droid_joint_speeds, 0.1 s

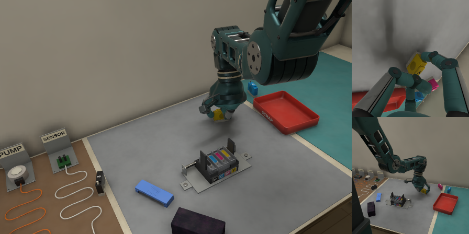R joints 15 17 65 0 -102 0, 468 -102 28, 33 -9 -94, 91 -24 35, 48, tips 0 30 106, 29 17 155, -29 17 155. Torso joints 824. Base. Camera -112 287 541, 75 -31 -59, -43 -90 -7

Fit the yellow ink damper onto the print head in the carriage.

[0.00, 0.00, 0.01, 0.00, -0.01, 0.00, 0.78, 0.000, 0.000, 0.000, -0.016, -0.010, -0.007, 0.016, -0.010, -0.007, -0.001, 0.000, 0.000, 0.00]
